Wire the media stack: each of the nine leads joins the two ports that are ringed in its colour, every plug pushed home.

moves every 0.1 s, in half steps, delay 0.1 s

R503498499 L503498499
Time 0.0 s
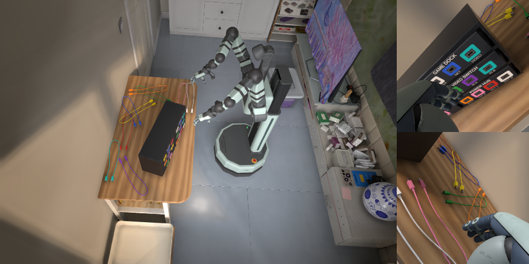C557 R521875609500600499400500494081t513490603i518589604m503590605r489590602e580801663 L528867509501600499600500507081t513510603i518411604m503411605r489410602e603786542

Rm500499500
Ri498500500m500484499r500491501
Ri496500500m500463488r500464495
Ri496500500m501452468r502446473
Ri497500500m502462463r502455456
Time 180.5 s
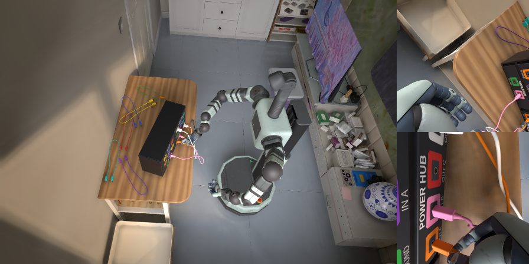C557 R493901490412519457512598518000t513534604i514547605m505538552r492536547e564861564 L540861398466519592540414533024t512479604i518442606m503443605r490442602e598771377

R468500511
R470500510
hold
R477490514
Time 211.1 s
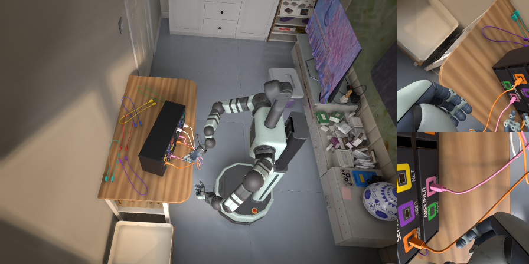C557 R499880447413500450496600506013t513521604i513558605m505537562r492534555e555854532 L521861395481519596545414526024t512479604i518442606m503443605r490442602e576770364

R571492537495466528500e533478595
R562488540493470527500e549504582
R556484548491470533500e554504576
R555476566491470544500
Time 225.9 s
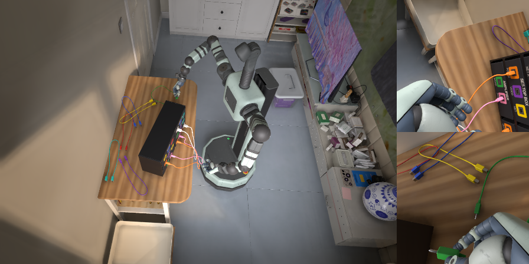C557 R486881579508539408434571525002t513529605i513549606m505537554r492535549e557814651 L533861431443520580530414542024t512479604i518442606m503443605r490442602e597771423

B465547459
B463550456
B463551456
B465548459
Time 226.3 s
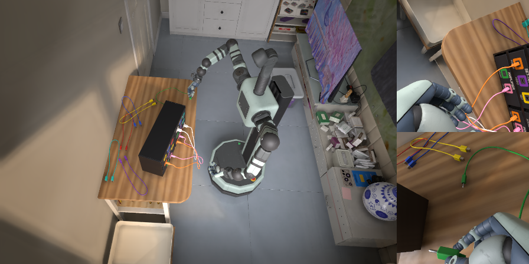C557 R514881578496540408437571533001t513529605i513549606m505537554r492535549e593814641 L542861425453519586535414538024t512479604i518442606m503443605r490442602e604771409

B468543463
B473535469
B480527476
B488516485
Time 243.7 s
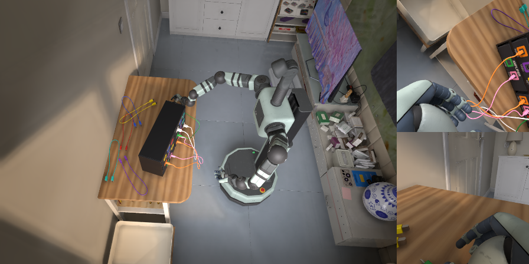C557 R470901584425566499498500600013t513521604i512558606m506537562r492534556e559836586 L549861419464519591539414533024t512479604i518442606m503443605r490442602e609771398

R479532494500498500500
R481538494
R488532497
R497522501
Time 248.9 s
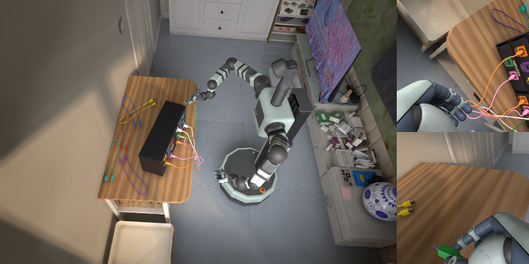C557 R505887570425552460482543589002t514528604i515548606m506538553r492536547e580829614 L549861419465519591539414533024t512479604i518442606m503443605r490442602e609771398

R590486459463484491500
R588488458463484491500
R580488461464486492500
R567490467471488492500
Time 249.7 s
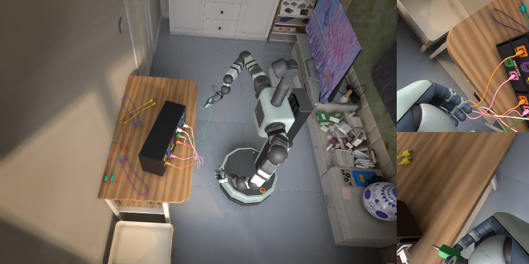C557 R533882555439536429475576560002t514528604i513548606m506538552r492536547e604823626 L549861419464519591539414533024t512479604i518442606m503443605r490442602e609771398

Rt501506498r500499501
hold
hold
hold
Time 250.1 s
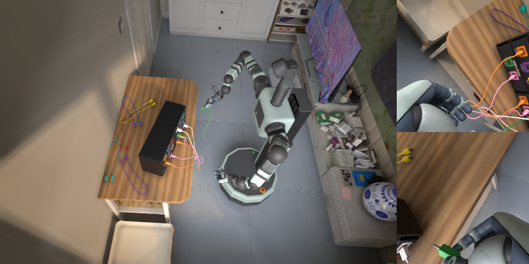C557 R533882555440536429475576559003t514528604i513548606m506537553r491536548e604823626 L549861419464519591539414533024t512479604i518442606m503443605r490442602e609771398

hold
R500500500
hold
R502500501
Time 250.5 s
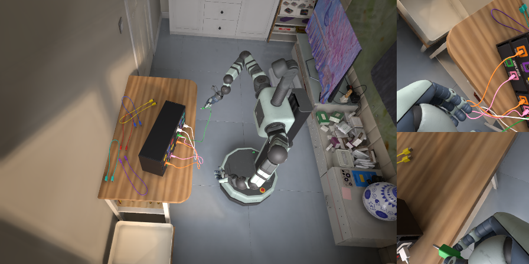C557 R533882555439536429475576559003t514528604i513548606m506537553r492536548e604823626 L549861419464519591539414533024t512479604i518442606m503443605r490442602e609771398

hold
hold
hold
B500501500
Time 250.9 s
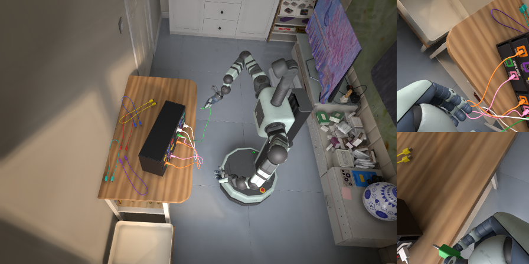C557 R533883555440536429475576559003t514528604i513548606m506537553r492536548e604823626 L549861419464519591539414533024t512479604i518442606m503443605r490442602e609771398

B502508499
B506522498
B511537497
B514548497
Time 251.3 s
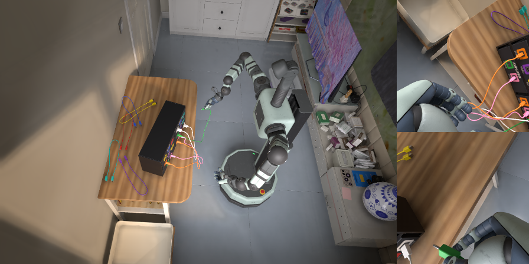C557 R533883551439535429475577559003t514528604i513548606m506537553r492536548e604823622 L548860415465520591540415534024t512479604i518442606m503443605r490442602e608771394

B515552496
B514550496
B512542497
B508530498
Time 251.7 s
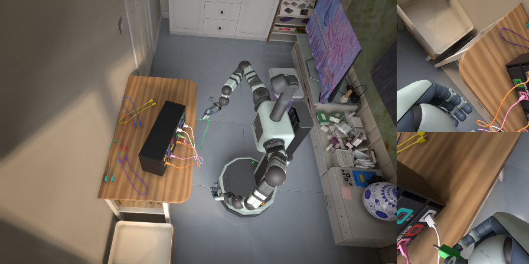C557 R528882527438536430476576560003t514528604i513548606m506537553r492536548e601823601 L542861391466519592540414532024t512479604i518442606m503443605r490442602e602771372

B504515499
hold
hold
hold
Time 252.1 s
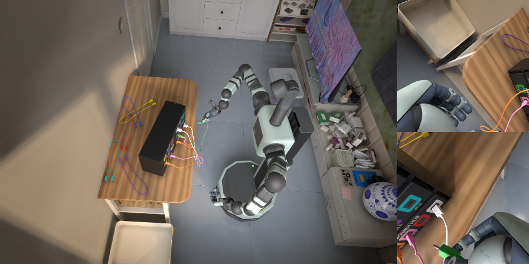C557 R527882523438536430476576560003t514528604i513548606m506537553r492536548e600823593 L541861386466519592540414533024t512479604i518442606m503443605r490442602e600770364

hold
hold
hold
hold
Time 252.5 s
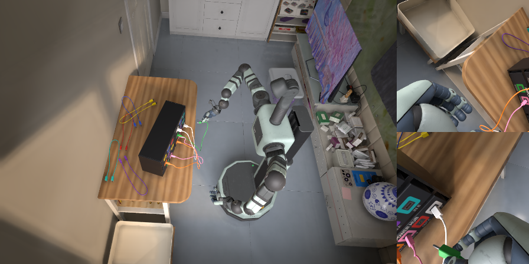C557 R527883523438536430476576560003t514528604i513548606m506537553r492536548e600823593 L541861386466519592540414533024t512479604i518442606m503443605r490442602e600771364

hold
R504498491495500496500
R503496475492498488500
R505492455485498479500
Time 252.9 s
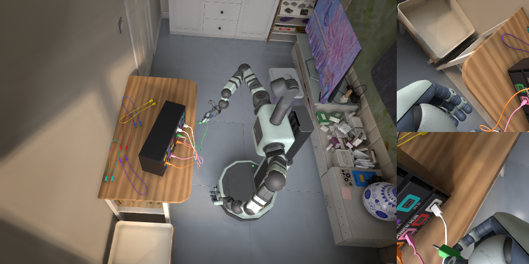C557 R528882521439536429478578558003t514528604i513548606m506537553r492536548e599823593 L541861387466519592540414533024t512479604i518442606m503443605r490442602e600771364

R505488439479500472500
R505488422474502468500
R503490408472504469500
R499492400473510476500
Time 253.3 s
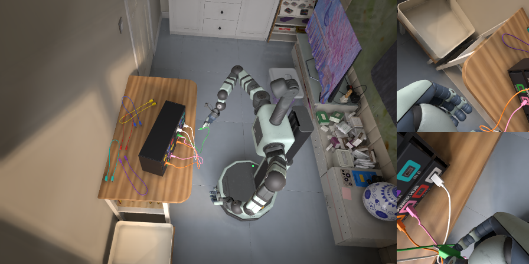C557 R529880506447535423496590544003t514528604i513548606m506537553r492536548e587824588 L541861386466519592540414533024t512479604i518442606m503443605r490442602e600771364

R493494400477516488500e418518441
R483500398480522501500e417532428
R475506401487526512500e415534412
R467512405494528521500e415536395
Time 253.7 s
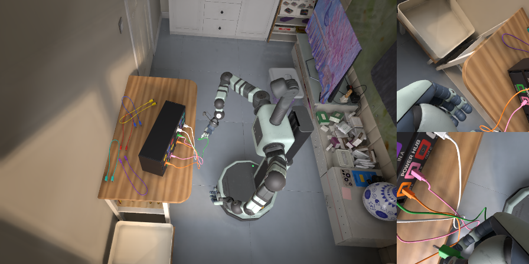C557 R525880484439526425506596528003t514528604i513548606m506537553r492536548e568827575 L541861386466519592540414533024t512479604i518442606m503443605r490442602e600771364

R462516407498530527500t500507498i502491497m500500501e422540378
R456522411500528528500e441544375
R449528417500524526500t500509497i502490496
R445536428499518519500t500510497i501488496m500501499
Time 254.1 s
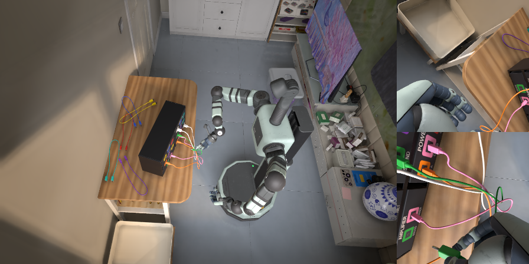C557 R515884464421511440493596526002t513528604i514548606m506537554r492536548e552836550 L541861386466519592540414533024t512479604i518442606m503443605r490442602e600771364

R439544439496512511500t501512496i501487495r500501499
R431548451490506503500t502513496i502486495
R428548460488502497500t503515495i503485493
R427546473487504495500
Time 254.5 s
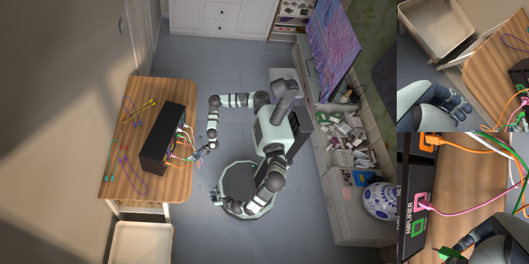C557 R501893451416503446490597522002t512528604i513547606m506538553r492536547e548839534 L541861386466519592540414533024t512479604i518442606m503443605r490442602e600771364

R431542483490508494500
R443534492493510495500i502485494
R456524497494510498500t502514495
R470514501498508499500t501512496i501487495
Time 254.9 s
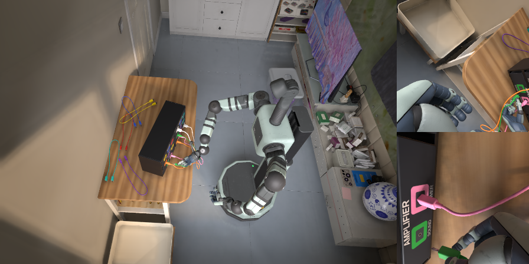C557 R485902447412503453494599516002t513528604i515547606m506538553r492537547e548843523 L541861386466519592540414533024t512479604i518442606m503443605r490442602e600771364

R484508502500506500500t501507498i500491497
R494502504500504500500t501506499i500492498
Rm500499501r500499501
R501498503
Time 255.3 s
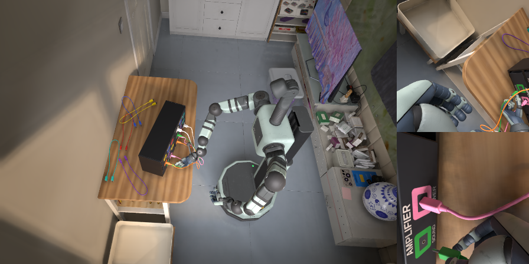C557 R483904447411503455495599516003t512527604i513548606m506538553r492537547e548844521 L541861386466519592540414533024t512479604i518442606m503443605r490442602e600771364

Rt501508498i501491497
hold
hold
hold
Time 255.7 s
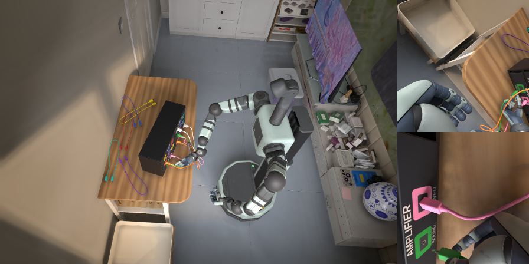C557 R483904447411503455495599516002t511527604i513547606m506537554r492536548e548844521 L541861386466519592540414533024t512479604i518442606m503443605r490442602e600771364

hold
R501496503
hold
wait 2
R501496503499504497500
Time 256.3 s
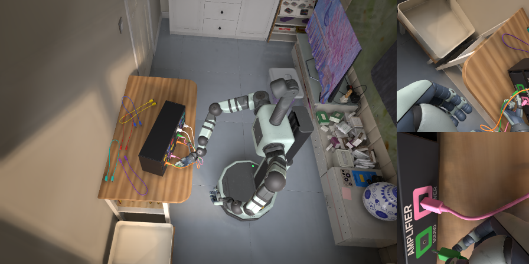C557 R483903447411503455495599516002t511527604i513547606m506537554r492536548e548844521 L541861386466519592540414533024t512479604i518442606m503443605r490442602e600771364

R499496504498508495500
R495498502497512492500
R490498503496514490500
R492496503497514490500
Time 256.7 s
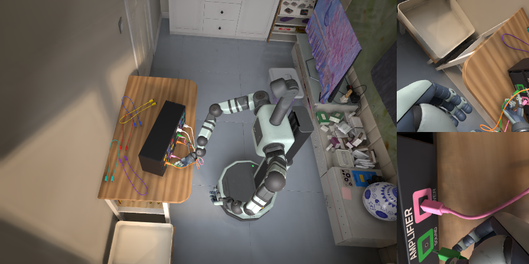C557 R482903448408507461501599514002t511527604i513547606m506537554r492536548e549845520 L541861386466519592540414533024t512479604i518442606m503443605r490442602e600771364

R496496505499510493500
hold
R501498503498502499500
hold
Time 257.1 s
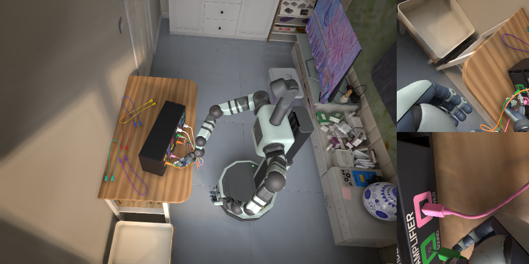C557 R481903448406510467506599513002t511527604i513547606m506537554r492536548e549846517 L541861386466519592540414533024t512479604i518442606m503443605r490442602e600771364

hold
R499500502
R497500501
R495498502499500497500
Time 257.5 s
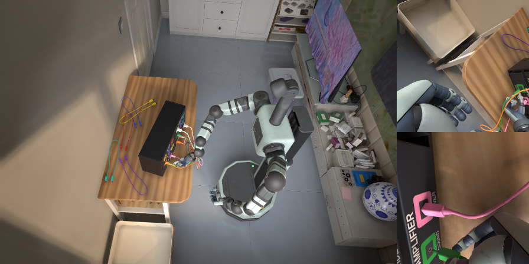C557 R480903448406510467506599513002t511527604i513547606m506537554r492536548e549846517 L541861386466519592540414533024t512479604i518442606m503443605r490442602e600771364

hold
R497498503500500500500
R497498503
R497498503
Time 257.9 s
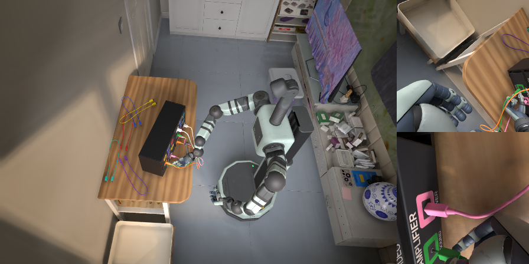C557 R479903448406511467507599512002t511527604i513547606m506537554r492536548e549846517 L541861386466519592540414533024t512479604i518442606m503443605r490442602e600771364

R499498504
hold
hold
hold
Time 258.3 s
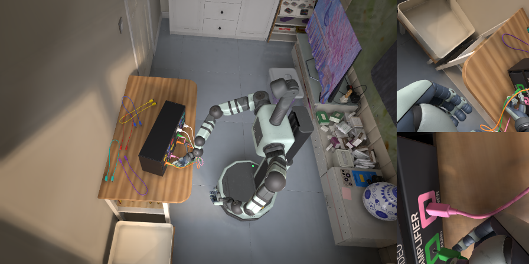C557 R479903449406511467507599512002t511527604i513547606m506537554r492536548e549846516 L541861386466519592540414533024t512479604i518442606m503443605r490442602e600771364

R499498504
R497498503
R494498504t502510497i502489496
R493498506t503511497i502488496
R490496509t503512496i502486495m500501499
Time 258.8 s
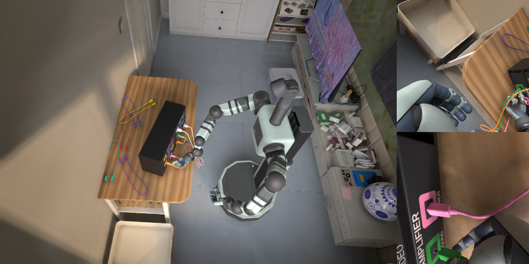C557 R478903449406511467507599512002t510528604i513547606m506537554r492536548e549846516 L541861386466519592540414533024t512479604i518442606m503443605r490442602e600771364

R487494510t503514496i502485494r500501499
Rt503515495i503483493
R493496506t503516495
hold
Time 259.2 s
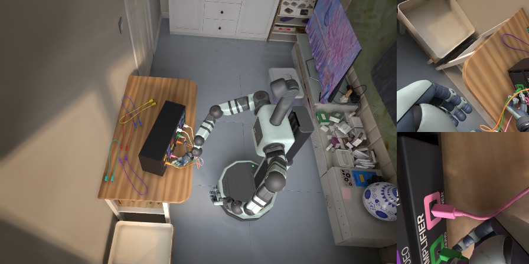C557 R477903449406511467508599512002t510528604i513547606m506538553r492536547e549845517 L541861386466519592540414533024t512479604i518442606m503443605r490442602e600771364

hold
hold
R491494507t505518493i501479490
R486494507t506527488i503471484
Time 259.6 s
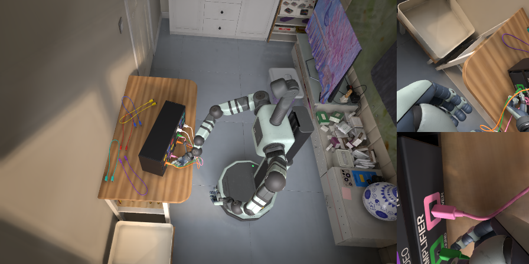C557 R477903449406512467508599512001t510529604i516547606m506538553r492537547e549845517 L541861386466519592540414533024t512479604i518442606m503443605r490442602e600771364

R484494508t507529486i504469482
R484492508
R481490510i506469482
R480490511t509529486
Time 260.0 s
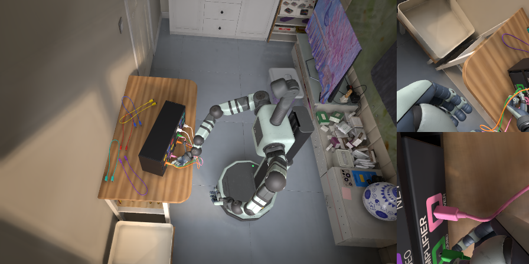C557 R476903450407512466508599512000t507530603i514547606m506538553r492537547e549845517 L541861386466519592540414533024t512479604i518442606m503443605r490442602e600771364

hold
hold
hold
R480490507
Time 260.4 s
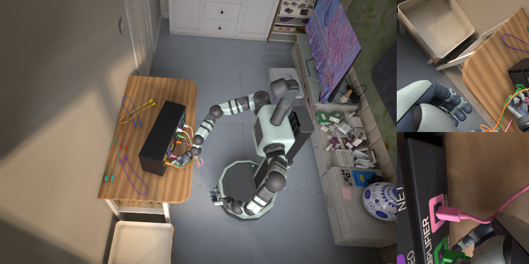C557 R476903450407512466508599512000t505531603i514547606m506538553r492537547e549845517 L541861386466519592540414533024t512479604i518442606m503443605r490442602e600771364

R478490506
hold
hold
R482488508
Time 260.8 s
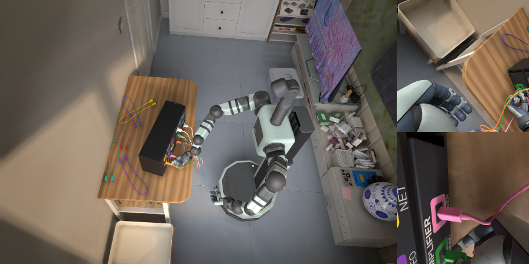C557 R475903450407512466508599512000t503531603i514547606m506538553r492537547e549845516 L541861386466519592540414533024t512479604i518442606m503443605r490442602e600771364

R483486510
R483486510
R483486510
hold
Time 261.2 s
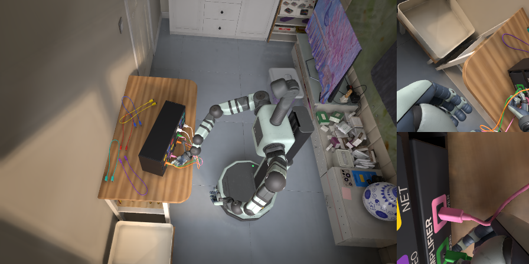C557 R475903451407513466509599513000t503531602i514547606m506538553r492537547e549845517 L541861386466519592540414533024t512479604i518442606m503443605r490442602e600771364

hold
R483488506
R483490506
hold
hold
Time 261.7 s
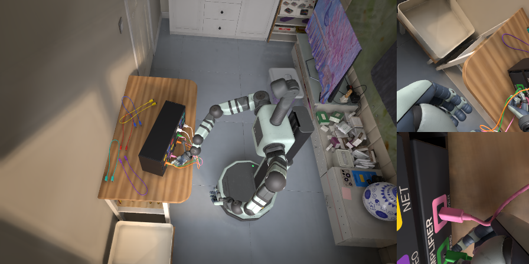C557 R475903451407512466509599513000t503532602i514547606m506538553r492537547e549845517 L541861386466519592540414533024t512479604i518442606m503443605r490442602e600771364

R481490505
R479490504
R479488504
hold
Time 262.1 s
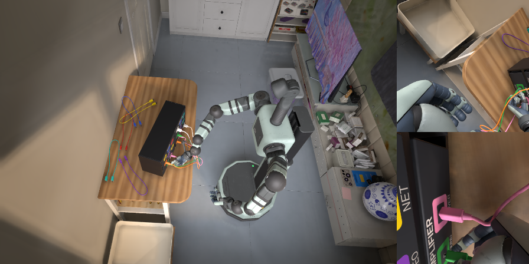C557 R475903451407512466509599513000t502532602i514547606m506538553r492537547e549845516 L541861386466519592540414533024t512479604i518442606m503443605r490442602e600771364

R480488507
R482486508
R481484510
R481484510
hold
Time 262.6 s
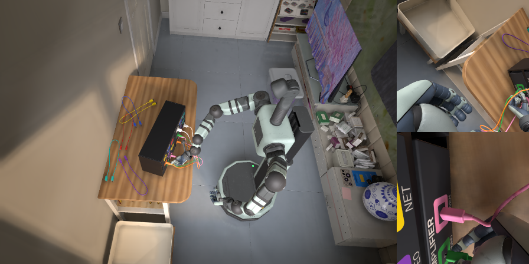C557 R475903451407513466509599513000t502532602i514547606m506538553r492537547e549845517 L541861386466519592540414533024t512479604i518442606m503443605r490442602e600771364

hold
R483486506
R481488505
hold
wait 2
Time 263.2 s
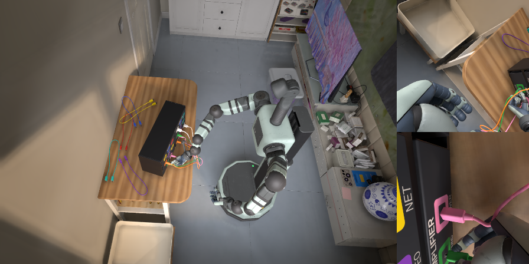C557 R475903451407513466509599513000t502532602i514547606m506538553r492537547e549845517 L541861386466519592540414533024t512479604i518442606m503443605r490442602e600771364

R489492500t513522491i505472485
R494496498t513520493i505475488
R500498496t512518494i504477489
R501498496t512517495i504479491
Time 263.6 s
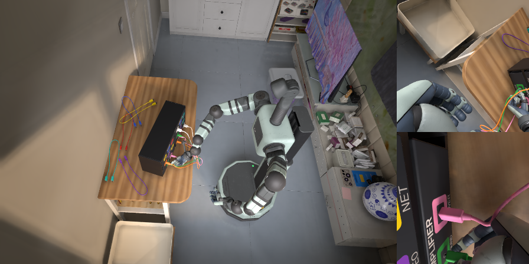C557 R475903451406512467508599512000t502531602i514547606m506538553r492537547e549845516 L541861386466519592540414533024t512479604i518442606m503443605r490442602e600771364

Rt511516495i503481492
Ri503482492
Rt510516495i503483493
hold
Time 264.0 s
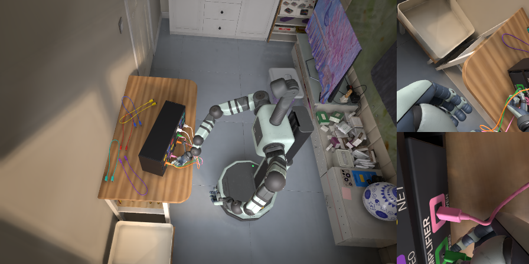C557 R476903450406511467508599512000t504530603i516546606m506538553r492537547e549845516 L541861386466519592540414533024t512479604i518442606m503443605r490442602e600771364

R498496499t506511497i500487495
Rt502504499i501495498
Rt501500500i501500500
Rt501500500
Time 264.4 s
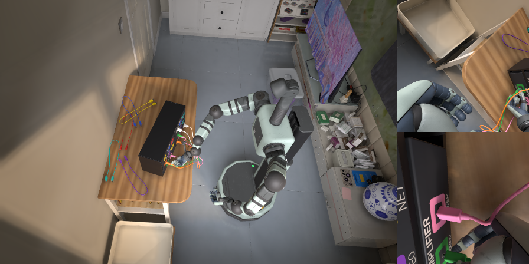C557 R475903450406511467508599512002t503528603i515547606m506538553r492537547e549845516 L541861386466519592540414533024t512479604i518442606m503443605r490442602e600771364

Rt501500500i501501500
Rt501499500
Rt501497500i501502500
Rt503493500i500508499m500499503r500499502
Rt505491501i499512498m500500505r500498505
Rt506494501i497510498m500500505r500498505
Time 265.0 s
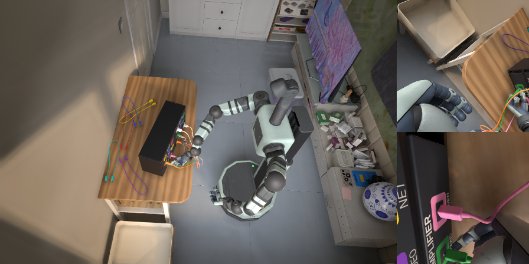C557 R475903450406511467507599512006t505526603i516551606m506538553r492536547e549845516 L541861386466519592540414533024t512479604i518442606m503443605r490442602e600771364

Rt505498501i497504500m500500505r500498506
Rt504500500m500499504r500499505
Rm500499504r500500505
Rr500500504
